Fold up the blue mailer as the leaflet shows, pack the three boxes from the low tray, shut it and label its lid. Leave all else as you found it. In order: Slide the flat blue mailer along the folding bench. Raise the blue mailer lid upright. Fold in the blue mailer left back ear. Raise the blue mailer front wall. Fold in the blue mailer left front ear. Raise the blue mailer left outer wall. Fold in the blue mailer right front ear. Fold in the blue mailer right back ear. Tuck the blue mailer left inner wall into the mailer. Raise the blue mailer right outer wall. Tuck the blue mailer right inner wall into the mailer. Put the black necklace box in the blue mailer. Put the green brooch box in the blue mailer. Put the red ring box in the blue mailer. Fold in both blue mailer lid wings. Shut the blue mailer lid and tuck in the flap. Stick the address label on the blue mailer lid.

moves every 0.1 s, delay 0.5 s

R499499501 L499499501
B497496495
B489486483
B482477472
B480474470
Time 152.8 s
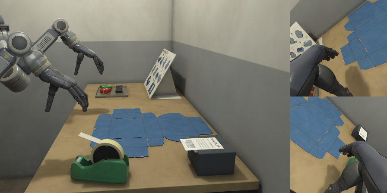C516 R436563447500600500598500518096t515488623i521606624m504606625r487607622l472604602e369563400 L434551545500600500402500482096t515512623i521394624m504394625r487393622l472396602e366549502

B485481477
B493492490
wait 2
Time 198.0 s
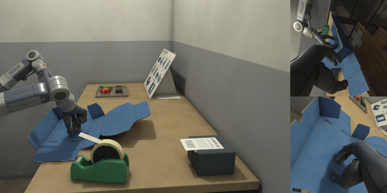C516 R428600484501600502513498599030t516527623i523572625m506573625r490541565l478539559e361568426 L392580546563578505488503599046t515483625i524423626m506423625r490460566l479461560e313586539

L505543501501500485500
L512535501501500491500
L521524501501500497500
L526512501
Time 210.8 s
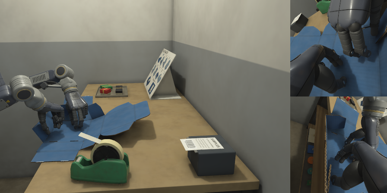C516 R407597484503600508536491593038t513521624i523574626m506575625r490540566l479539559e337582427 L425600503501600499439501580032t516475623i523431625m506426624r490459564l479461558e341576531

R501459498
R501467501
R500482501
hold
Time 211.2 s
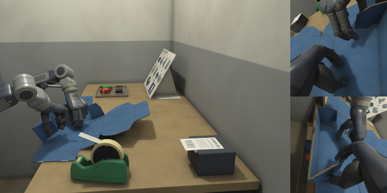C516 R415593472503600508536491593039t517520625i523574626m506575625r490540566l479539559e342580424 L425600503501600499439501580032t516475623i523431625m506426624r490459564l479461558e341576531

R501500501
hold
hold
hold
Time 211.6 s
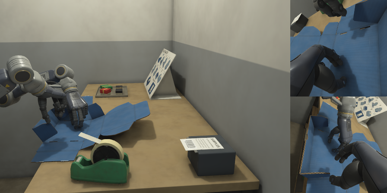C516 R416577469503600508536491593040t516519625i523574626m506575625r490540566l479539559e351575421 L425600503501600499439501580032t516475623i523431625m506426624r490459564l479461558e341576531

R508502497499505501500
R516503493497510503500
R522503491497514504500
R525504490497516504500
R526505489496517504500
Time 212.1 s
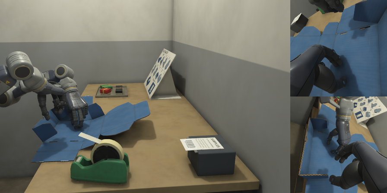C516 R416576469503600508536491593040t516519625i523574626m506575625r490540566l479539559e352574421 L425600503501600499439501580032t516476623i523431625m506426624r490459564l479461558e341576531

R526504489496517503500
R525504489496517503500
R525504489496517504500
R525504489496517504500
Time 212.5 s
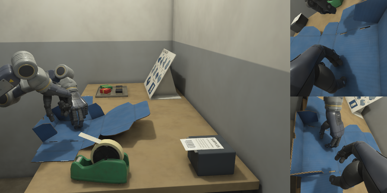C516 R423577465500600505552496586040t516519625i523574626m506575625r490540566l479539559e354573421 L425600503501600499439501580032t516476623i523431625m506426624r490459564l479461558e341576531

R526504489496517504500
R526505489496517504500
R525504489496517504500
R525504489496517503500
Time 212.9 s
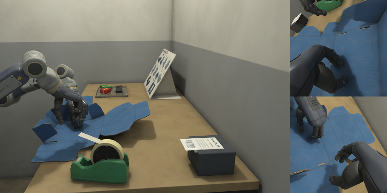C516 R434578460494600500572505569040t515519625i523574626m506575625r490540566l479539559e359569421 L425600503501600499439501580032t516476623i523431625m506426624r490459564l479461558e341576531

R525505489496516503500
R520510492497513503500
R514516496498510502500
R507522499
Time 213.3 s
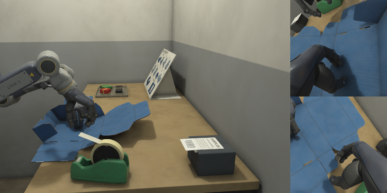C516 R445580455486599496587514547040t515519625i523574626m506575625r490540566l479539559e365563422 L425600503501600499439501580032t516476623i523431625m506427624r490459564l479461558e341576531

R502526502499501500500
R500529503
R499527503
R493519504
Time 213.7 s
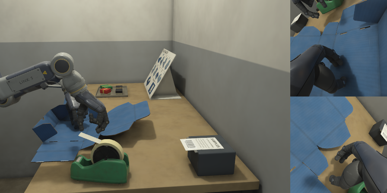C516 R454584450480598496594521526040t515519625i523574626m506575625r490540566l479539559e371557425 L425600503501600499439501580032t516476623i524431625m506427624r490459564l479461558e341576531

R486510504
R484501502500499498500
R484495501501498497500
R485490501501497496500
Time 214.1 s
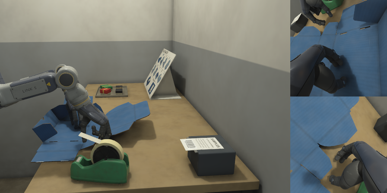C516 R455595451479598495595521523040t515519625i523574626m506575625r490540566l479539559e370559426 L425600503501600499439501580032t516476623i524431625m506427624r490459564l479461558e341576531

R485488501502496495500i501497499
R485488502502494493500
R483490505503492491500i501496499
R483491511504490490500
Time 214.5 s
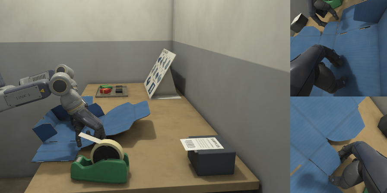C516 R449598452482598495595519524041t515519625i523576626m506575625r490540566l479539559e365565426 L425600503501600499439501580032t516476623i524431625m506427624r490459564l479461558e341576531

R485492516505489489500
R490495524505490489500e481511500
R496499530504491490500
R502507533504494492500
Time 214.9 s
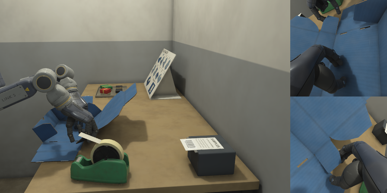C516 R443592452493600497595508531041t515519625i524576625m506575625r490540566l479539559e358571424 L425600503501600499439501580032t516476623i523431625m506427624r490459564l479461558e341576531

R506515532504498493500
R508521525504500493500
R508522518504500494500i500501501
R505515510502500496500i500502501
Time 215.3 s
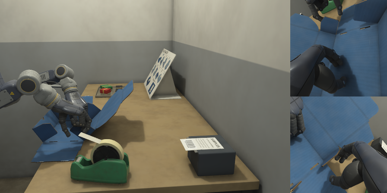C516 R438589461510599505589489544039t515519625i524573625m506575625r490540566l479539559e348577423 L425600503501600499439501580032t516476623i523431625m506427624r490459564l479461558e341576531

hold
hold
R500500499500500501500t500500499i500501500
R497489491499500504500i500502500
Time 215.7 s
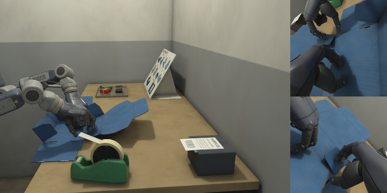C516 R441596473520597511585477546039t515519625i524572625m506575625r490540566l479539559e343580426 L425600503501600499439501580032t516476623i524431625m506426624r490459564l479461558e341576531

R494478480497500506500
R493478467495502509500
R492482460494505511500
R486474466497510505500i500499500
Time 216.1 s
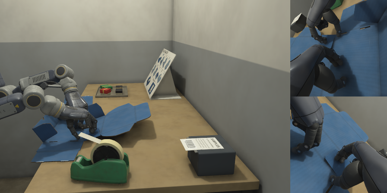C516 R442598475523597512585474546039t515519625i524573626m506574625r490540566l479539559e342580427 L425600503501600499439501580032t516476623i524431625m506426624r490459564l479461558e341576531

R478465477500514498500
R476465484501515496500
R480470489502513496500
R490483494501507498500
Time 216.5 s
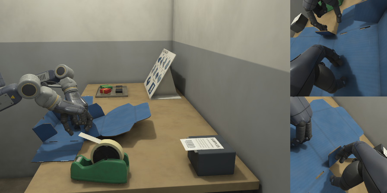C516 R438590463513599507588486545040t515519624i524575626m506574625r490540566l479539559e345579425 L425600503501600499439501580032t516476623i524431625m506426624r490459564l479461558e341576531

hold
R501500501
R501501501500500500500 L497519502
hold
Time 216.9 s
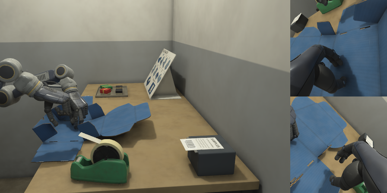C516 R429575453516599504595484527040t515519624i524574626m506574625r490540566l479539559e343579424 L425600503501600499439501580032t516475623i524431625m506426624r490459564l479461558e341576531

hold
hold
R501501501
hold
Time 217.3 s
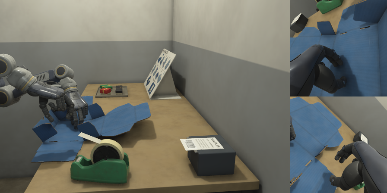C516 R427573452517598504596483523040t515519624i524574626m506574625r490540566l479539559e342580424 L425600503501600499439501580032t516476623i524431625m506426624r490459564l479461558e341576531

R501501502
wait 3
R502501502498495499500
R504502504496490498500
R505502506495487497500
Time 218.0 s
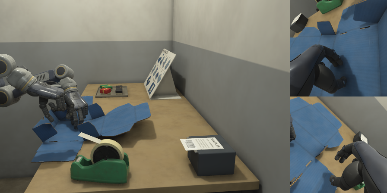C516 R427573452517598504596482523040t515519624i524574626m506574625r490540566l479539559e342580424 L425600503501600499439501580032t516476623i524431625m506426624r490459564l479461558e341576531

R504502507495484496500
R504502508495483496500
R505503507495484496500
R505503507494484496500
R504502507494483497500
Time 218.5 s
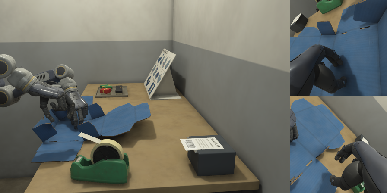C516 R428573453518598503593482531040t515519624i524574626m506574625r490540566l479539559e342580424 L425600503501600499439501580032t516476623i524431625m506426624r490459564l479461558e341576531

R504502507495483497500e507496492
R504502507495484496500e506496492
R505502507495484496500
R505503507494484496500
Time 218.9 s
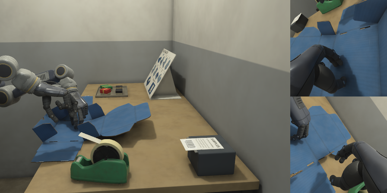C516 R430574456524597500582480554040t515519624i524574626m506574625r490540566l479539559e343579422 L425600503501600499439501580032t516476623i524431625m506427624r490459564l479461558e341576531

R504502506494484496500
R504502506495483497500
R504503507495483497500
R504503507495484496500
